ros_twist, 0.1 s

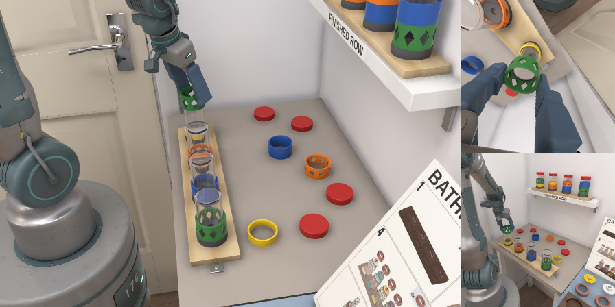R 230 337 132, 13 23 -97, -81 59 3, 55. Camera 509 -570 639, -16 79 -59, 99 16 -5

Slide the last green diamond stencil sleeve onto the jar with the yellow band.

twist: {linear: {x: -0.004, y: 0.002, z: -0.121}, angular: {x: 0.00, y: 0.00, z: 0.00}}
gripper: {position: 0.049}
